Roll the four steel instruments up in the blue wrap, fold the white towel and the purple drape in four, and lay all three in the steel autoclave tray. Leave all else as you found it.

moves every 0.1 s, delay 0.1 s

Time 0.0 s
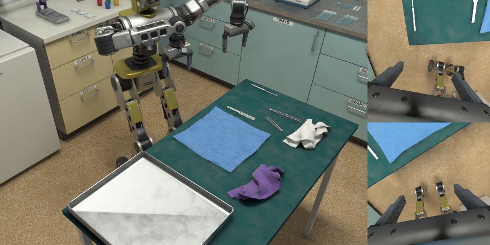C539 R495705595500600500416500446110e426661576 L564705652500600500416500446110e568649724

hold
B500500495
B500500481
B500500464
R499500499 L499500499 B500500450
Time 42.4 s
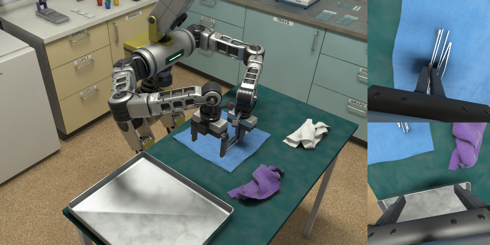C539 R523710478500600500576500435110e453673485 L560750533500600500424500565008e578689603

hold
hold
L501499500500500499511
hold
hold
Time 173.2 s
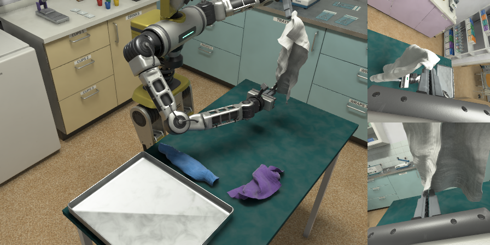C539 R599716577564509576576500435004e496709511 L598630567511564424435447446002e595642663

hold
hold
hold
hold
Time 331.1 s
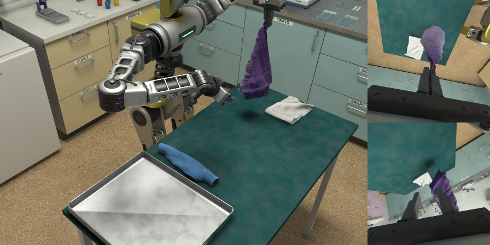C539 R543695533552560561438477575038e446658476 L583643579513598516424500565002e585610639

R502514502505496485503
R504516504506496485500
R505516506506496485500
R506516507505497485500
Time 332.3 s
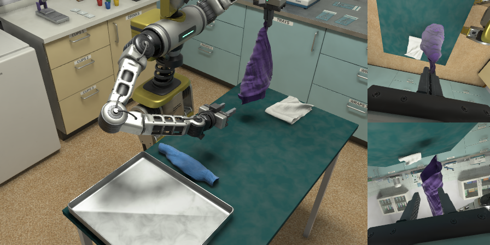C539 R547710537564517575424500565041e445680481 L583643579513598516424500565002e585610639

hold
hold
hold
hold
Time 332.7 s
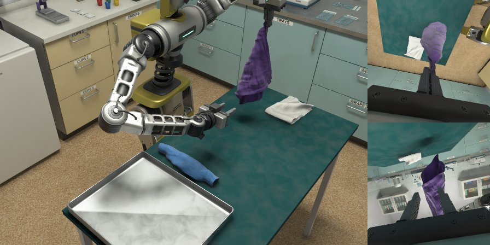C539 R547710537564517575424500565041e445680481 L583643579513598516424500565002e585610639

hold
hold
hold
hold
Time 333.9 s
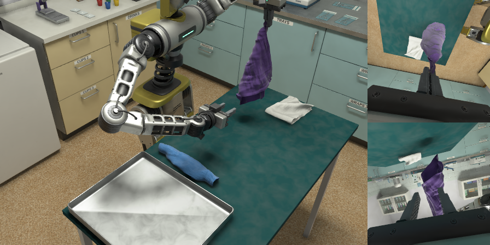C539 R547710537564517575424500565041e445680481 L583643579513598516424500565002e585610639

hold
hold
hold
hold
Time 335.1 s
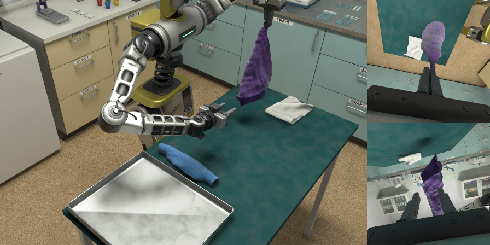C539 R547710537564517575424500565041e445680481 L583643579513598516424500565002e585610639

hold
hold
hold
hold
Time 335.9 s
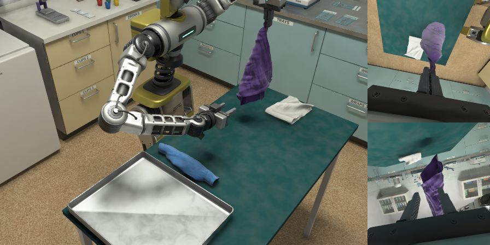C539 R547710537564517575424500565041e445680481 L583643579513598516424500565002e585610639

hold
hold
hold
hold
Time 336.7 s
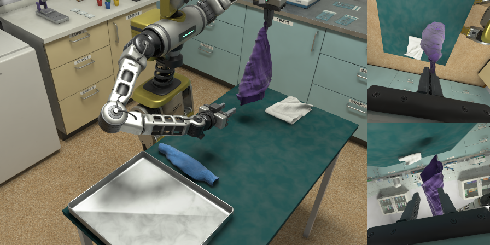C539 R547710537564517575424500565041e445680481 L583643579513598516424500565002e585610639

hold
hold
hold
hold
R502499501500498500500 L500500500500507500500e497497502
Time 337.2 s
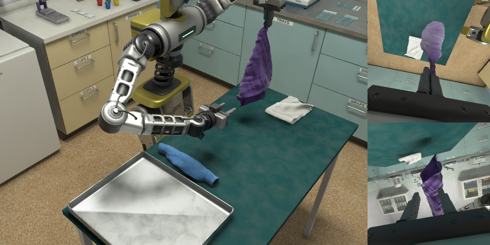C539 R547710537564517575424500565041e445680481 L583643579513598516424500565002e585610639

R504498502501497500500 L500500500500514500500e495494505
R506497502501497500500 L500499500500516500500e494492507
R506497502500497499500 L500499500500516500500e494492507
R505497502500496499500 L500500500500516500500e494494507
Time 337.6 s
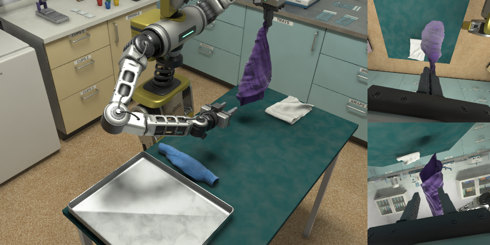C539 R549709538561516577422499562041e447681480 L583643579516598513436500577002e584608641

R505497502501496500500 L500500500500516500500e494494507
R506497502501497500500 L500500500500517500500e494494507
R506497501501497500500 L500500500500517500500e495495507
R506496502501496499500 L500500500500516500500
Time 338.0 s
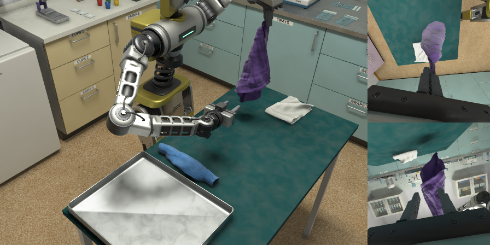C539 R552708539556515581418500557041e453682480 L583643579519598509460500592002e581605645

R505497502500497499500 L500500500500516500500
R505497502500497500500 L500500500500516500500
R506497502501496500500 L499500500500516500500e502503505
R506497502501496500500 L500500500500516500500
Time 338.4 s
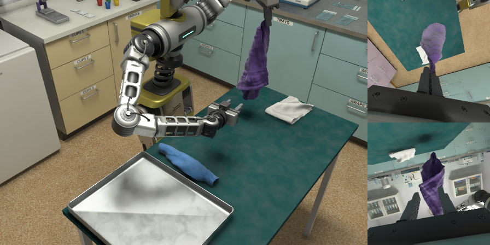C539 R554706540552514584415500553041e457683480 L583643579521598504484500599002e582607647

R505497502500497499500e510498499 L501500500500516500500
R505497502500497499500 L500500500500516500500
R506497502501497500500 L499500500500516500500
R506497501501497500500 L500500499500516500500
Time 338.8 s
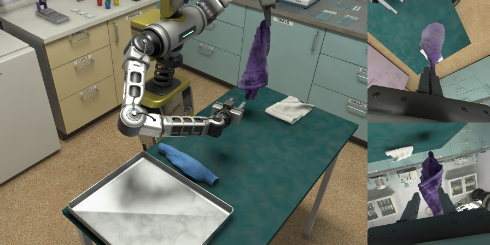C539 R556705541548513587412500548041e462683480 L583643579521598499509499600002e583609649

R505497502501496500500 L500500499500516500500e502504505
R505498503500496500500 L500500500500516500500
R505498504500497499500 L500500501500516500500
R505498504501497499500 L500500500500516500500
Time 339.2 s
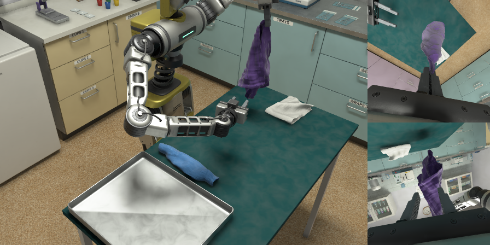C539 R559704542542512590410500543041e466683480 L583643579520598493534499594002e585611651

R505499503501497500500 L500500500500516500500
R505499503501496500500 L500500500500516501500
R505499504501496500497 L500500500500516501500e502504505
R505498505500497500500 L500500500500516500500
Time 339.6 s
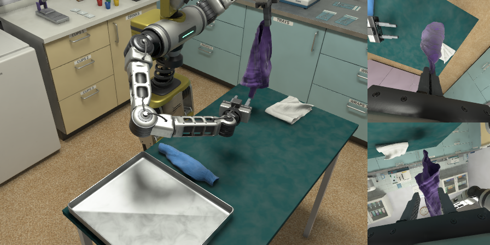C539 R561703543537510592407500538041e471684481 L583643579517598489556500583002e586614652

R505498504500497500500 L500500500500516500500
R505499504501497499500 L500500500500516500500
R505499504501497500500 L500500500500516500500
R505499504501496500500 L500500500500516500500
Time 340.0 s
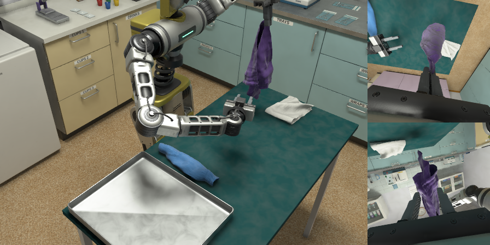C539 R563703545533509594406500533038e476685482 L583643579514598485575500566002e588616653

R505499504501496500500 L500500500500516500500
R505499504501497500500 L500500500500516500500e501503503
R505498504500497499500 L500500500500516500500
R505498503500496499500 L500499500500516500500
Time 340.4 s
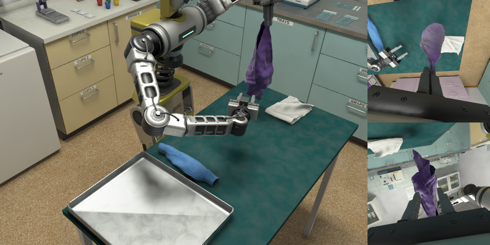C539 R565702547528508596404499529038e479685484 L583643579510598482587500549002e588618654

R505499504501496500500 L500500500500517500500
R505499504501497500500 L500500500500517500500
R505499504500497500500 L500500500500515500500
R503499502500498500500 L500500500500509500500
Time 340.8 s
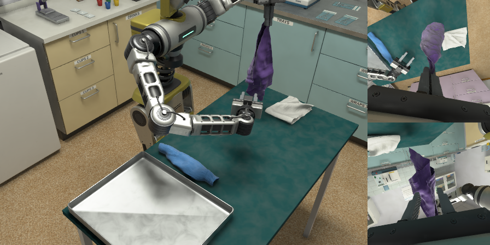C539 R568701548523507597403500523038e486686486 L583643579505598480598499522002e590621654

hold
hold
hold
hold
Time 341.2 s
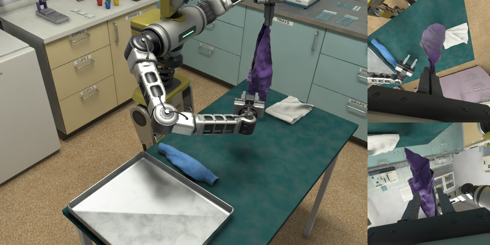C539 R568701549521507597402500521038e486686486 L583643579504598480599499517002e590621654

hold
hold
hold
hold
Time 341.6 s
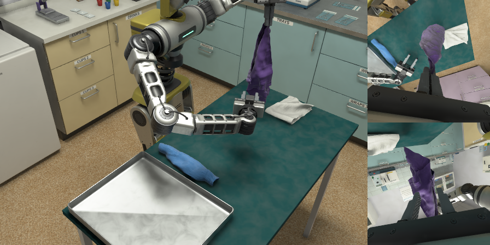C539 R568701549521507597402500521038e486686486 L583643579504598480599499517002e590621654

hold
hold
hold
hold
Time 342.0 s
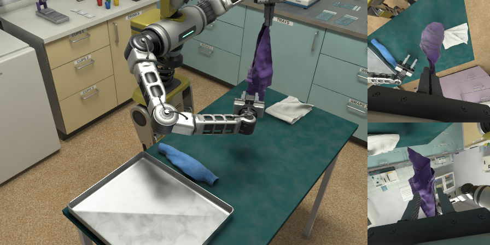C539 R568701549521507597402500521038e486686486 L583643579504598480599499517002e590621654

hold
hold
hold
hold
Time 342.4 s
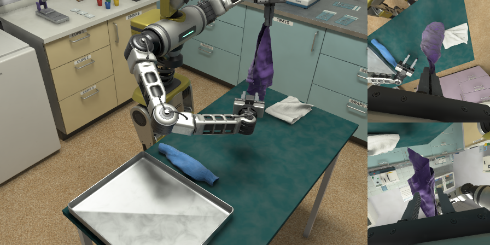C539 R568701549521507597402500522038e486686486 L583643579504598480599499517002e590621654

hold
hold
hold
hold
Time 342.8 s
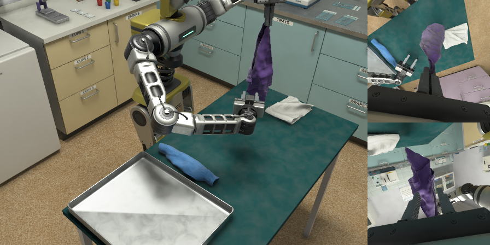C539 R568701549521507597402500522038e486686486 L583643579504598480599499517002e590621654

hold
hold
hold
hold
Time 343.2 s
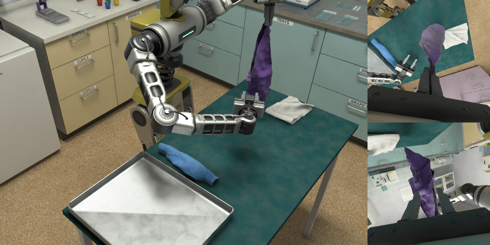C539 R568701549521507597402500522038e486686486 L583643579504598480599499517002e590621654

hold
hold
hold
hold
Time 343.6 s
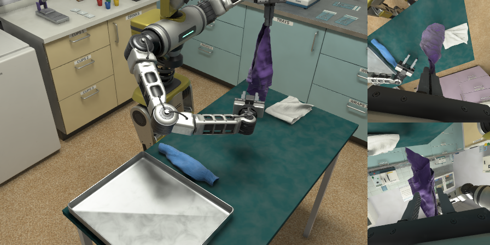C539 R568701549521507597402500521038e486686486 L583643579504598480599499517002e590621654

hold
hold
hold
hold
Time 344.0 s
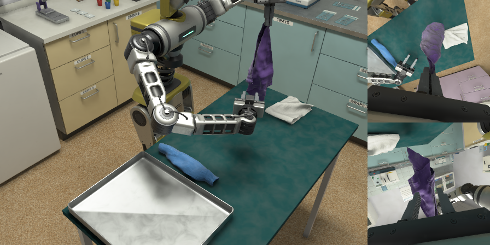C539 R568701549521507597402500521038e486686486 L583643579504598480599499517002e590621654

R503500508500496500497
R505500515501493500500
R507500518501492500496
R507500517500492500497
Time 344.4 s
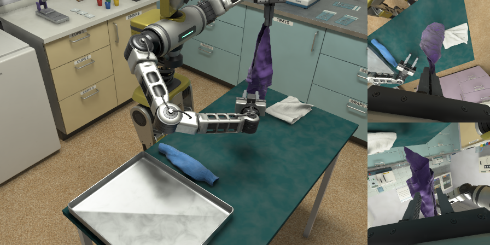C539 R570701553515506599401500515033e493686489 L583643579504598480599499517002e590621654

R506499517500491500500
R506499518501491500500
R507499518501492499500
R506500517501493499500
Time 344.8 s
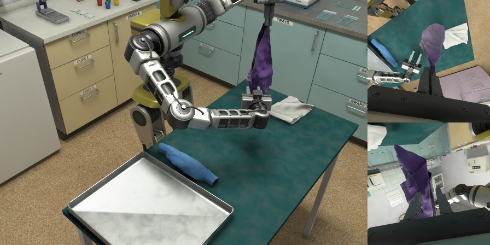C539 R573701560503506600400500503032e501686494 L583643579504598480599499517002e590621654

R503500516500496500497
R500501515500499500497
R498501515500500500500e502499501
R498501516
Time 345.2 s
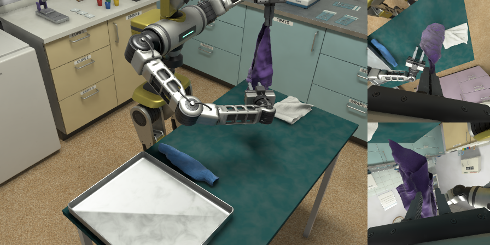C539 R574701568496505600400500496029e507686499 L583643579504598480599499517002e590621654

R498500515
R498501515
R499501515
R499501514
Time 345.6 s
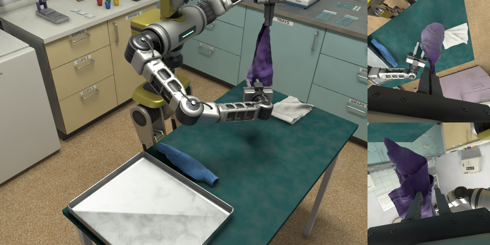C539 R573702575496505600400500496029e507687501 L583643579504598480599499517002e590621654

R499501509
hold
hold
hold
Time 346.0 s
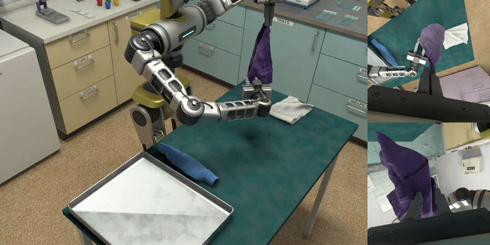C539 R573702578496505600400500496029e508688501 L583643579504598480599499517002e590621654

hold
hold
hold
hold
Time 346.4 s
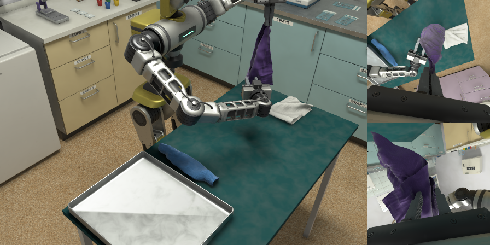C539 R573702578496505600400500496029e508688501 L583643579504598480599499517002e590621654

hold
hold
hold
hold
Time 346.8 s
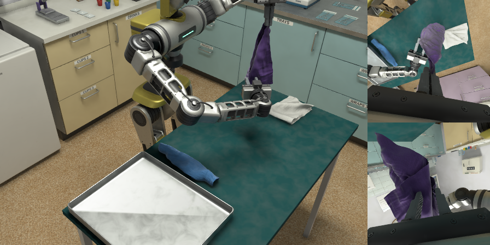C539 R573702578496505600400500496029e508688501 L583643579504598480599499517002e590621654

hold
hold
hold
hold
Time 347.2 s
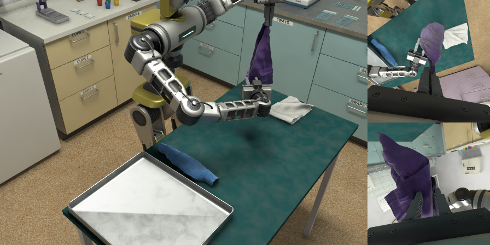C539 R573702578496505600400500496029e508688501 L583643579504598480599499517002e590621654

hold
hold
hold
hold
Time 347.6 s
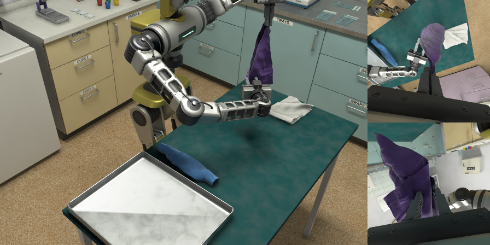C539 R573702578496505600400500496029e508688501 L583643579504598480599499517002e590621654

hold
hold
hold
hold
R496500499
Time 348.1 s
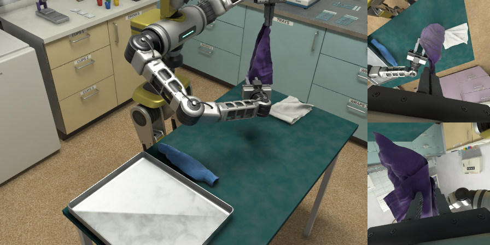C539 R573702578496505600400500496029e508688501 L583643579504598480599499517002e590621654

R493499499
R492500499
R493500499499499500500
R496500500
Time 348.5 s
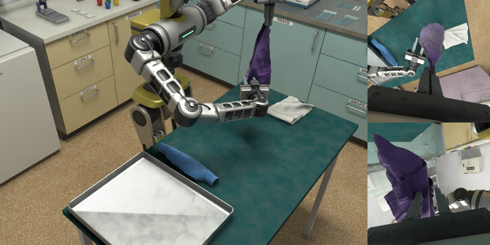C539 R570702577496506600400500495029e505688499 L583643579504598480599499517002e590621654

hold
hold
hold
hold
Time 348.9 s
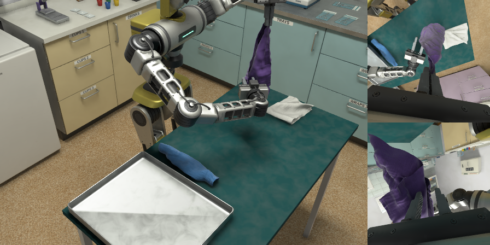C539 R570702577495506600400500495029e505688499 L583643579504598480599499517002e590621654

hold
hold
hold
hold
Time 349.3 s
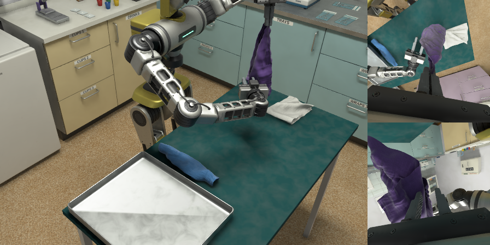C539 R570702577495506600400500495029e505688499 L583643579504598480599499517002e590621654

hold
hold
hold
hold
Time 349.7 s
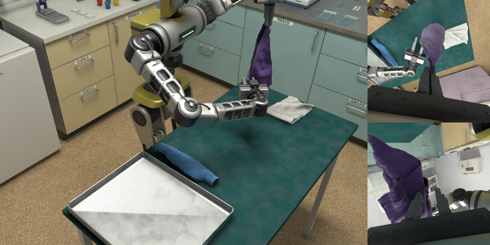C539 R570702577495506600400500495029e505688499 L583643579504598480599499517002e590621654

hold
hold
hold
hold
hold
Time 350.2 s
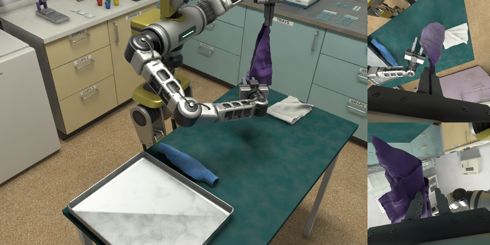C539 R570702578495506600400500495029e505688499 L583643579504598480599499517002e590621654

hold
hold
hold
hold
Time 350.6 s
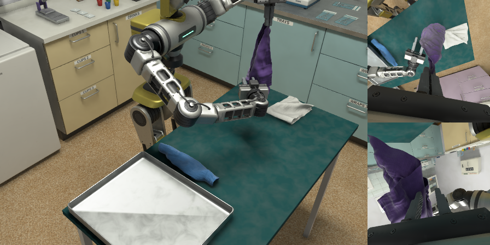C539 R570702578495506600400500495029e505688499 L583643579504598480599499517002e590621654

hold
hold
hold
R499500503
R499500507501500501497
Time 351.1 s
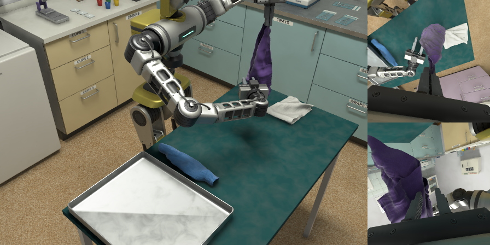C539 R570702578495506600400500495029e505688499 L583643579504598480599499517002e590621654

R499501509
R500501508
R500500505
R499500502
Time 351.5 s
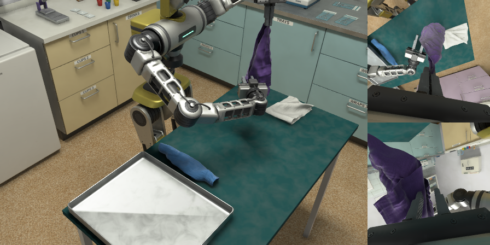C539 R570702581495505600400500495026e506689500 L583643579504598480599499517002e590621654

hold
R500500500500500500494
hold
R500500500500500500497
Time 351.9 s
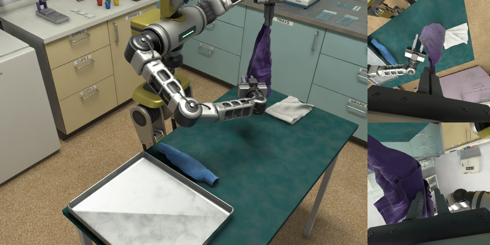C539 R569702581495505600400499495020e506689500 L583643579504598480599499517002e590621654

hold
R500500500500500500494
hold
R500500500500500500496
